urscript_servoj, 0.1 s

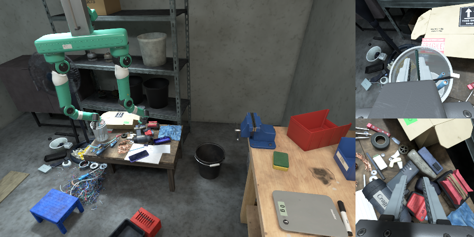R joints 52 -14 61 49 -52 50, 197 -217 133, 53 28 -80, 66 -73 18, 30. L joints -48 -17 71 -69 -49 92, 266 160 204, 78 19 -60, 7 -97 -22, 15. Torso joints 218. Base. Camera -1442 -389 1262, 83 -9 -56, -14 -99 -5
servoj([0.9059, -0.2416, 1.0634, 0.8584, -0.9025, 0.8706]) # right
rq_move(160) # right
servoj([-0.8369, -0.2937, 1.2443, -1.2033, -0.8557, 1.6006]) # left
rq_move(206) # left
set_torso([0.218])
set_base([0.000, 0.000, 0.0000])

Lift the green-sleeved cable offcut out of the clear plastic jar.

servoj([0.9053, -0.2404, 1.0611, 0.8591, -0.9017, 0.8700]) # right
servoj([-0.7442, -0.2200, 1.0793, -1.3270, -0.7555, 1.6931]) # left
set_base([0.000, 0.000, 0.0001])
